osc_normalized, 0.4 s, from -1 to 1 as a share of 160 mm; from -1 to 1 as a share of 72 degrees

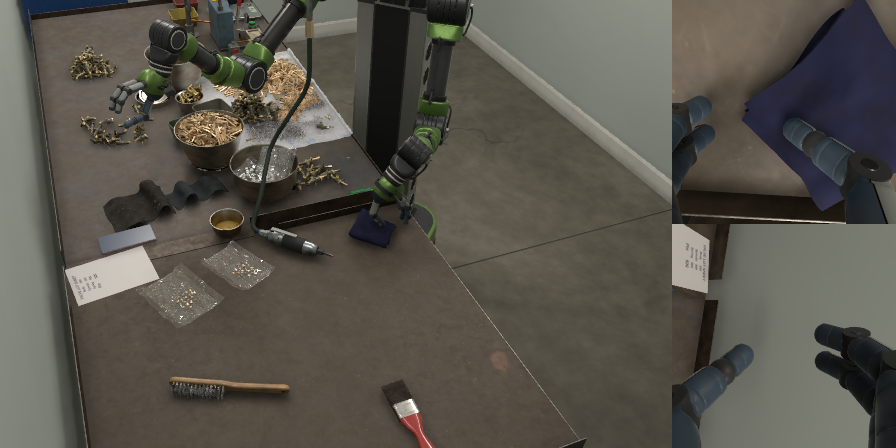R 827 -409 354, 89 -22 -39, 38 -9 92, 45, tips 0 -32 145, 12 31 146, -12 31 146. L 559 231 24, 0 0 -100, 71 -71 1, 52, tips 0 8 145, 12 -61 146, -12 -60 146. Camera 2031 684 1286, -71 -29 -64, -40 92 2

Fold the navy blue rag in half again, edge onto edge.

[-0.001, 0.002, 0.001, 0.000, 0.000, 0.000, 0.28, 0.000, 0.000, 0.000, 0.000, 0.000, 0.000, 0.000, 0.000, 0.000, -0.156, 0.189, 0.002, 0.000, 0.000, 0.000, 0.17, 0.000, 0.000, 0.000, 0.000, 0.000, 0.000, 0.000, 0.000, 0.000]
